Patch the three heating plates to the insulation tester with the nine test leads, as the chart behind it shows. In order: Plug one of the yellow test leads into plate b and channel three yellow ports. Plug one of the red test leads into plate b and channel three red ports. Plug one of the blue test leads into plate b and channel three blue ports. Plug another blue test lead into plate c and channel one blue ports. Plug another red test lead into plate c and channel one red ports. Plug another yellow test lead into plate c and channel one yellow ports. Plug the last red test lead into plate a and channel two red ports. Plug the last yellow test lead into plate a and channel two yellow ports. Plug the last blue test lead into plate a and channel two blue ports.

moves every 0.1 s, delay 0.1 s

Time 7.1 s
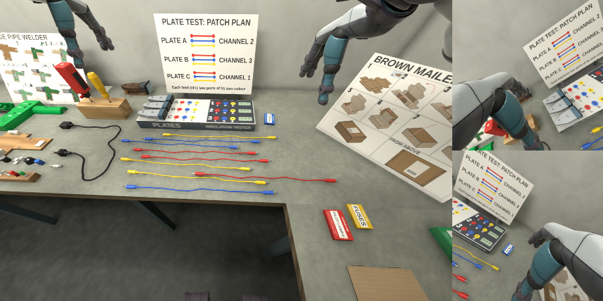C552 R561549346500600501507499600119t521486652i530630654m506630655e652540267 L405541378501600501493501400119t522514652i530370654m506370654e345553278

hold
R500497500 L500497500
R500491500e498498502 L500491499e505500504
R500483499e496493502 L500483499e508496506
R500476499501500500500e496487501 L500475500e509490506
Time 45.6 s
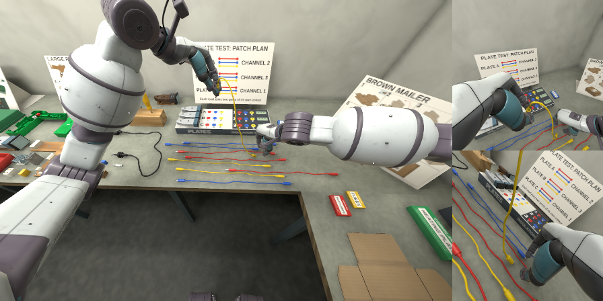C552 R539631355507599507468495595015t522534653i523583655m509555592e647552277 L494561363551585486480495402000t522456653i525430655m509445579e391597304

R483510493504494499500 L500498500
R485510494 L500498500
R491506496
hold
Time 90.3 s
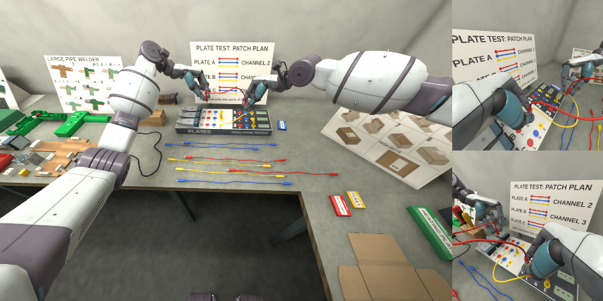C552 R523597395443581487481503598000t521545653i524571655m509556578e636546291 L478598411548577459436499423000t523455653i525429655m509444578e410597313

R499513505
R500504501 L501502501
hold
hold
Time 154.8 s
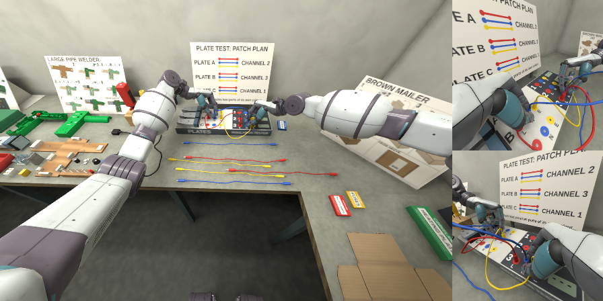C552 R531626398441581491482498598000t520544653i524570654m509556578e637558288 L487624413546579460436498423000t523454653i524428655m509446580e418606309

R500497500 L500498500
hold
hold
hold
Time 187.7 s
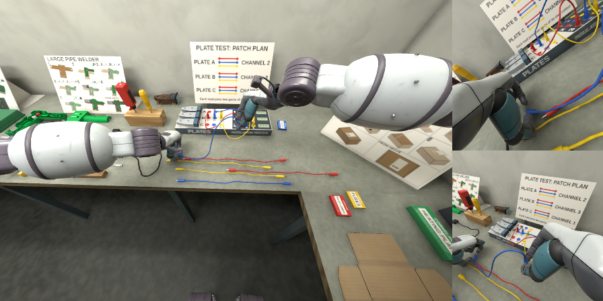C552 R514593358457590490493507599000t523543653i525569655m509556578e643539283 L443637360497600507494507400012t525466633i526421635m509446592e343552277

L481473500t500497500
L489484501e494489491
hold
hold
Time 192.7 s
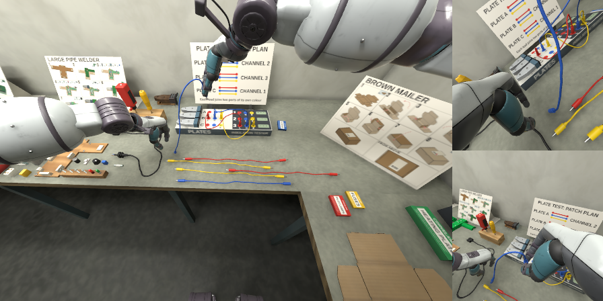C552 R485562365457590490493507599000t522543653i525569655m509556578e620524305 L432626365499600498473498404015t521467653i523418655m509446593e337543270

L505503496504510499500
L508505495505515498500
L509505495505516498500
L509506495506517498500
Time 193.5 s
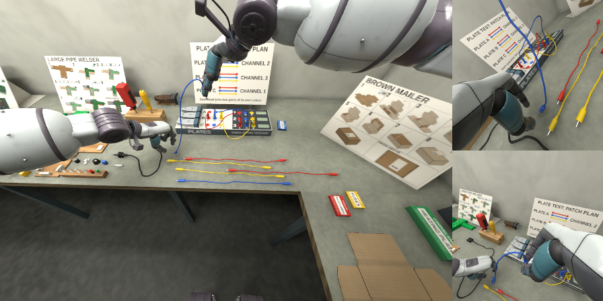C552 R485562365457590490493507599000t522543653i525569655m509556578e620524305 L438630361505599512436513424015t521467653i523418655m509446593e335545264

L509506494505514498500e500498500
L511507493503510498500e501500502
L512509491501505499500e502502504
L509507492
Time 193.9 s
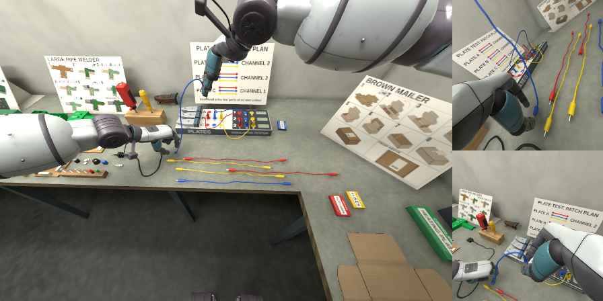C552 R485562365457590490493507599000t522543653i525569655m509556578e620523305 L442633358509598516426518435015t521467653i523418655m509446593e335545265

hold
hold
hold
hold
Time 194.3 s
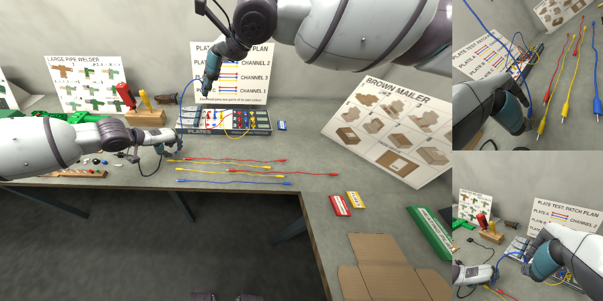C552 R485562365457590490493507599000t522543653i525569655m509556578e620523305 L443633357509598516426517435015t521467653i523418655m509446593e335545265

L501502500t500496500i500503500
Rt501517495 L502503500t500494500i500505500
hold
Lt500495500i501505500
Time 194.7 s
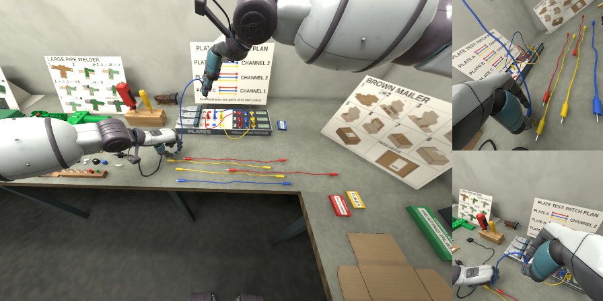C552 R485562365457590490493507599000t521543653i525569655m509556578e620523305 L444634357509598516426517435007t522462653i523422655m509446593e336545265

L500500500t500496500i501505500
Lt500496500i501505500
Lt499496500i500505500
Lt499496500i500505500
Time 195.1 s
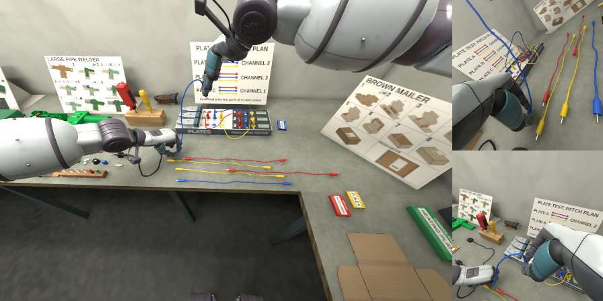C552 R485562365457590490493507599000t521543653i525569655m509556578e620523305 L444634357509598516426517435001t522458653i524427655m509446593e336545265

Lt500499500i500501500
Lt501493498i501506498m500500498
Lt502487495i502512495m500501496
Lt502484494i503516494
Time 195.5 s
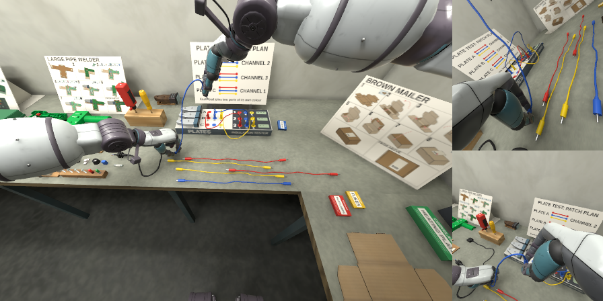C552 R485562365457590490493507599000t521543653i525569655m509556578e620523305 L444634357509598516426517435000t521456653i524429655m509446590e336545265

Lm500500496
Lt502484495m500500496
Lm500500496
Lm500500496
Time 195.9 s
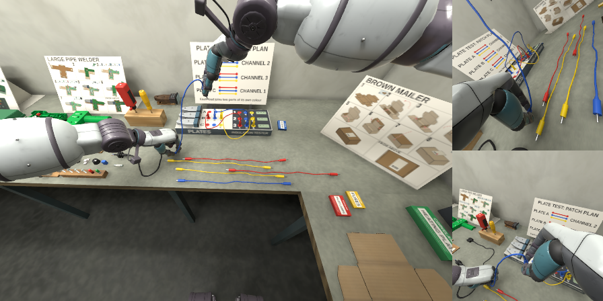C552 R485562365457590490493507599000t521543653i525569655m509556578e620523305 L444634357509598516426517435000t521455653i525429655m509446585e336545265

hold
Lm500500496
hold
Rt504517494 Lm500499497
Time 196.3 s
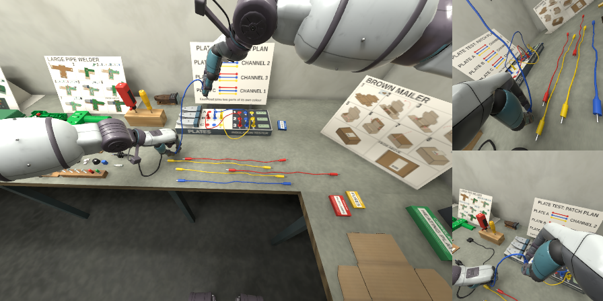C552 R485562365457590490493507599000t521543653i525569655m509556578e620523305 L444634357509598516426517435000t521455653i525429655m509446581e336545265

R504503505 L501493502499499498500
R513509515500499501500 L504479505496495495500
R522515526500497502500e513512492 L507464509494492492500m500499499
R528520533500496503500 L509454512492489491500
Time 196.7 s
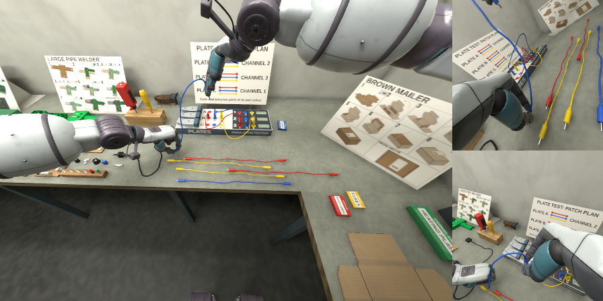C552 R491566372456589489490507599000t522543653i525569655m509556578e623526303 L446625359516598511433519429000t521455653i525429655m509445579e336544265

R531521537500496503500 L510449514491488490500
R532523538500497503500 L510448513490488489500
R532521539500497503500e510518493 L511451515490488488500
R531522539500496503500e507517495 L515457518491487488500e505489512
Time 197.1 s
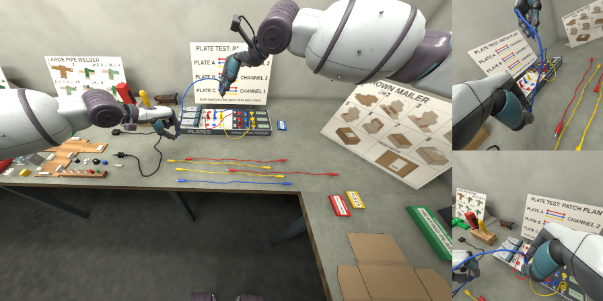C552 R504574387453587486485507599000t522543653i525569655m509556578e627534300 L451604365529596501449516416000t521455653i525429655m509444579e336540267

R531522539500496503500e504518497 L520466523491487488500
R532523539500496503500e502519498 L526476528491488489500
R532523539501497503500e499520500 L531486534491488489500
R532522540501497503500e496520502 L536495537491488489500
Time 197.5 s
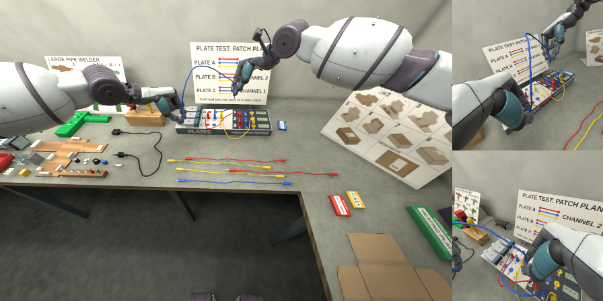C552 R516582400451586484479507598000t522543653i525569655m509556578e627541300 L461595374542591495464512407000t521455653i525429655m509444579e342537277

R531523539500496503500e493520504 L538500539491488489500
R531522539500496503500 L539501540491488489500
R528522538500497503500 L538503539492488490500
R525525535501497502500 L535508537493489491500e529507535
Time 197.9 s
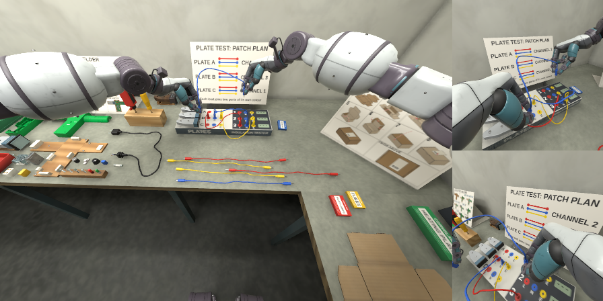C552 R530592417448583480473506596000t522543653i525569655m509556578e623549302 L479595390557582490482501402000t521455653i525429655m509444579e353539294

R517527530501498502500 L528514531495491493500
R507526522 L517520523498495496500
R499521512 L507521514
R497510505 L501513506
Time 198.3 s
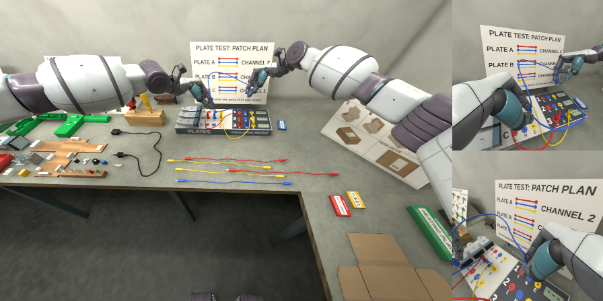C552 R533601424447583480471505596000t522543653i525569655m509556578e616557306 L486601398562578490488497401000t521455653i525429655m509444579e362543302

Lt503485495
hold
hold
hold
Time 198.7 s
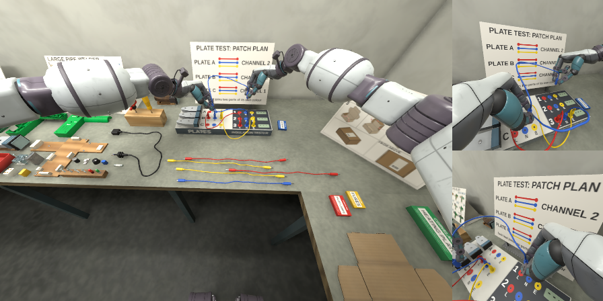C552 R533602425448583480472505596000t522543653i525569655m509556578e616557307 L486602399562578491488498401000t522455653i525429655m509444579e362544303

hold
hold
hold
hold
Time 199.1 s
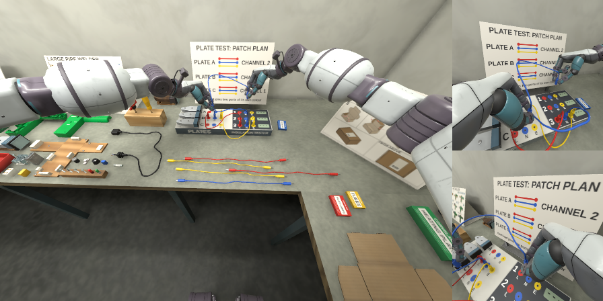C552 R533602425448583480472505596000t522543653i525569655m509556578e616557306 L486602399562578491488498401000t522455653i525429655m509444579e362544303

hold
R500511500501500501500e500504499 L500511500
R500523500502500502500e500512498 L500523499
R500533501502500503500e499520496 L500532499
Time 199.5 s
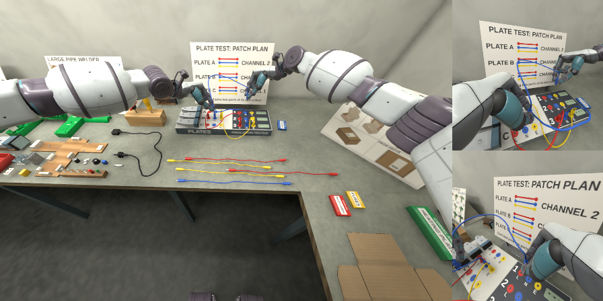C552 R533606425447583481472503596000t522543653i525569655m509556578e616559306 L486607399562578491488498401000t522455653i525429655m509444579e363545303

R500534501502500504500e498523496 L500533499
R500528501 L501528500t501485495
R500522500 L500521499
R500512499 L500512499
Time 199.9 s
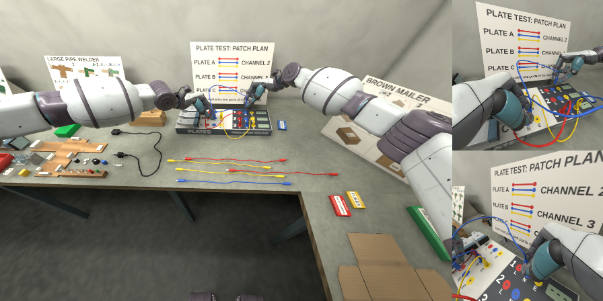C552 R532617425444581483472501596000t522543653i525569655m509556578e614566305 L486618398562578491488498401000t521455653i525429655m509444579e364550303

hold
hold
hold
hold
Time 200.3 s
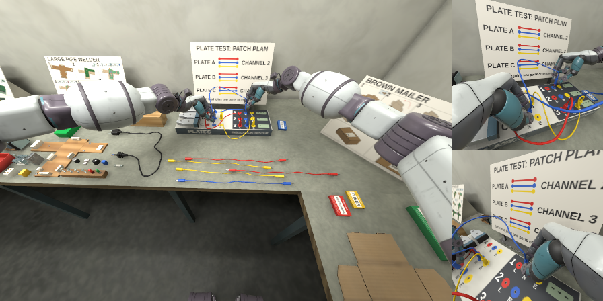C552 R533619425444581483472501596000t522543653i525569655m509556578e614567305 L486619398562578491488498401000t521455653i525429655m509444579e364551303

hold
R500504501 L501504500
R500508501 L501508500
R500510500 L501510500
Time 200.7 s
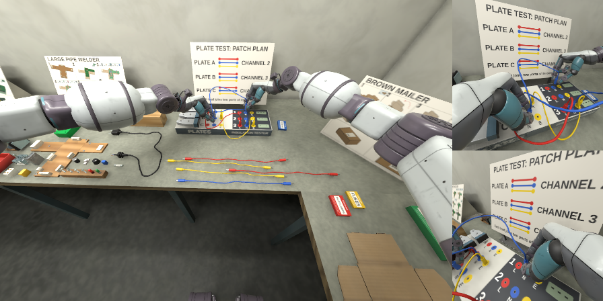C552 R533621426444581483472501596000t522543653i525569655m509556578e614568305 L486621398562578491488498401000t521455653i525429655m509444579e364552303

R500509500 L500508501
L500505501
R500502500
L499501500
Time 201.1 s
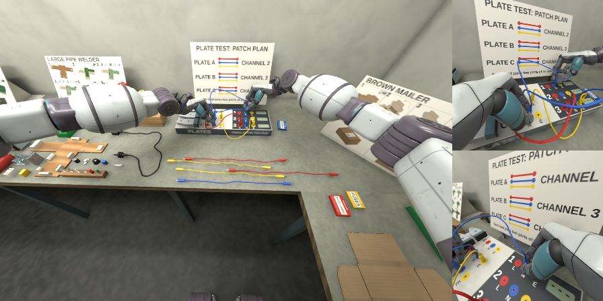C552 R533622426444581483472501596000t522543653i525569655m509556578e613569305 L486623399562578491488498401000t521455653i525429655m509444579e365553304

hold
hold
hold
R500504500 L500504500e501499501
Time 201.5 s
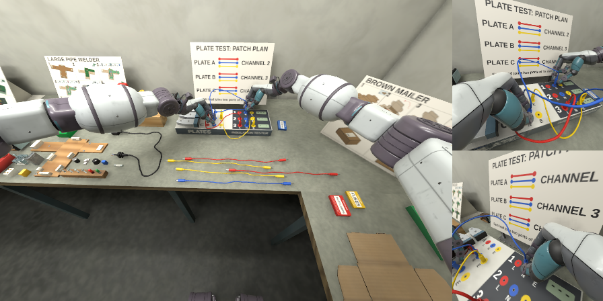C552 R533622426444581483472501596000t522543653i525569655m509556578e613569305 L486622399562578491488498401000t521455653i525429655m509444579e365553304

R500506500 L500507500e501500501
R500506500
hold
hold
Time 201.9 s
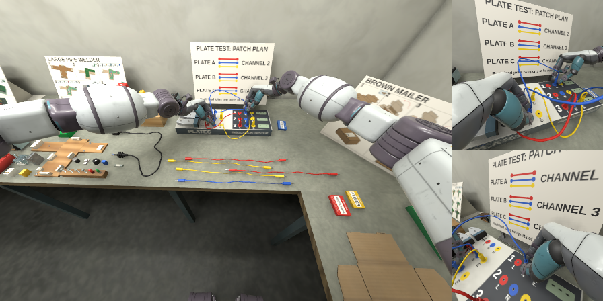C552 R533623426444581483472500596000t522543653i525569655m509556578e613570305 L486624399562578492488499401000t521455653i525429655m509444579e365553304

hold
hold
hold
Rt503523492i504478491 Lt502479492i503521491
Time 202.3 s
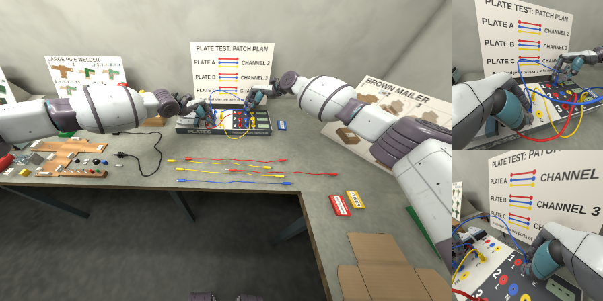C552 R533623426444581483472500596000t522543653i525569655m509556578e613570305 L486624399562578492488499401000t521455653i525429655m509444579e365553304

Rt503524491i504477490 Lt503477492i504523491
Ri503476490 Li504523491
hold
hold
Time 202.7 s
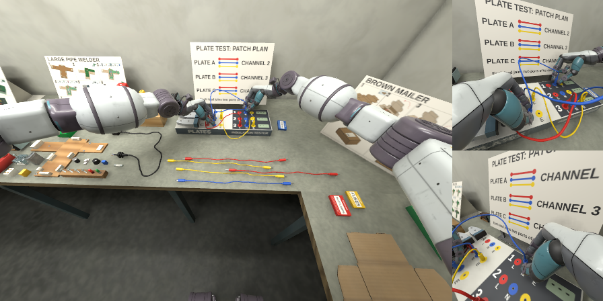C552 R533624425444581483472501596000t522545652i535567655m509556578e613570305 L486624399562578492488498401000t521455653i524430655m509444579e365553304

Rt504523492i495476489
hold
Rt507522492
R499503501t510523492i501476490 L500503501
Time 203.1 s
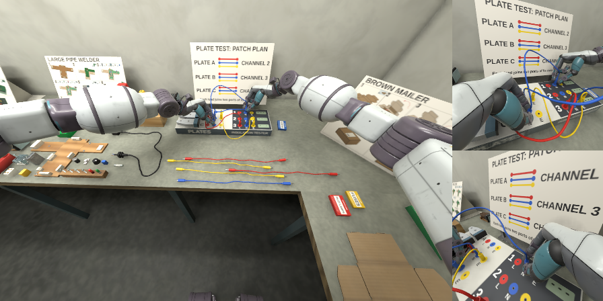C552 R533623426444581483472501596000t519544652i527568655m509556578e613570305 L486624399562578492488499401000t521455653i524430655m509444579e365553304

R500507501 L500506501
R501511501i504477490 L500510500
R501515501 L500513500
R501517500 L500515500
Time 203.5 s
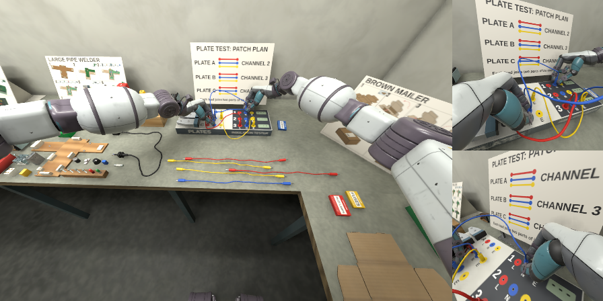C552 R533624426444581484472500596000t523543653i525568655m509556578e612571306 L486625399562578492488499401000t522455653i524430655m509444579e365554305

R501517500 L500515500
hold
Rt501524491
hold
hold
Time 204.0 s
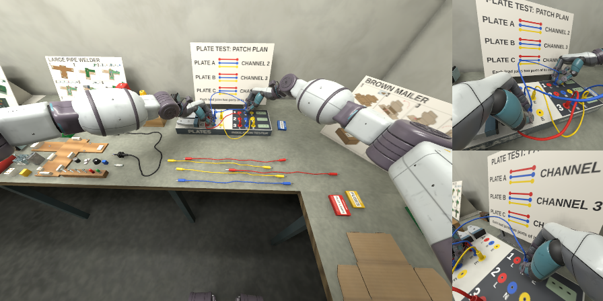C552 R533626426444581484472500596000t527543653i525568655m509556578e612572305 L486626399562578492488499401000t522455653i524430655m509444579e365555304

hold
R500503500t499524491 L501503500
R500498500 L502498500
R500497500 L502497500
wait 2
